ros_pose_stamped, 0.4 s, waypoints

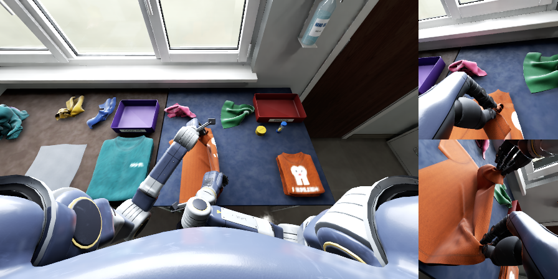R 241 -35 143, 3 -43 -90, 100 6 0, 0, tips 15 46 123, 23 56 127, 4 42 123, -12 47 122, -28 49 109. L 499 30 152, 17 -40 -90, -92 -40 0, 0, tips 13 -39 125, 22 -51 126, 7 -52 126, -12 -47 122, -28 -49 109. Base. Head 0 60. Camera 98 0 777, 50 0 -87, 0 -100 0
right_pose: {position: {x: 0.2405, y: -0.0348, z: 0.1427}, orientation: {x: 0.670, y: 0.708, z: -0.153, w: 0.162}}
right_gripper: {position: 0.0000}
right_thumb: {thumb_x: 0.0147, thumb_y: 0.0462, thumb_z: 0.1232}
right_index: {index_x: 0.0227, index_y: 0.0558, index_z: 0.1271}
right_middle: {middle_x: 0.0041, middle_y: 0.0421, middle_z: 0.1230}
right_ring: {ring_x: -0.0124, ring_y: 0.0466, ring_z: 0.1220}
right_little: {little_x: -0.0281, little_y: 0.0487, little_z: 0.1087}
left_pose: {position: {x: 0.4988, y: 0.0301, z: 0.1517}, orientation: {x: 0.815, y: -0.535, z: 0.185, w: 0.122}}
left_gripper: {position: 0.0000}
left_thumb: {thumb_x: 0.0131, thumb_y: -0.0392, thumb_z: 0.1246}
left_index: {index_x: 0.0216, index_y: -0.0512, index_z: 0.1259}
left_middle: {middle_x: 0.0066, middle_y: -0.0520, middle_z: 0.1261}
left_ring: {ring_x: -0.0125, ring_y: -0.0465, ring_z: 0.1220}
left_little: {little_x: -0.0281, little_y: -0.0489, little_z: 0.1087}
base: {forward: 0.0000, left: 0.0000, turn_left: 0.000}
head: {pan: 0.001, tilt: 1.051}

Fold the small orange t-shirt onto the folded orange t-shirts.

right_pose: {position: {x: 0.2416, y: -0.0589, z: 0.1501}, orientation: {x: 0.676, y: 0.715, z: -0.122, w: 0.131}}
right_thumb: {thumb_x: 0.0214, thumb_y: 0.0836, thumb_z: 0.0981}
right_index: {index_x: 0.0188, index_y: 0.0268, index_z: 0.1130}
right_middle: {middle_x: 0.0053, middle_y: 0.0353, middle_z: 0.1182}
right_ring: {ring_x: -0.0124, ring_y: 0.0474, ring_z: 0.1220}
right_little: {little_x: -0.0276, little_y: 0.0496, little_z: 0.1091}
left_pose: {position: {x: 0.4982, y: -0.0024, z: 0.1685}, orientation: {x: 0.795, y: -0.579, z: 0.152, w: 0.102}}
left_thumb: {thumb_x: 0.0211, thumb_y: -0.0838, thumb_z: 0.0974}
left_index: {index_x: 0.0183, index_y: -0.0250, index_z: 0.1121}
left_middle: {middle_x: 0.0049, middle_y: -0.0377, middle_z: 0.1181}
left_ring: {ring_x: -0.0124, ring_y: -0.0472, ring_z: 0.1219}
left_little: {little_x: -0.0275, little_y: -0.0497, little_z: 0.1092}
base: {forward: 0.0000, left: -0.0001, turn_left: 0.000}
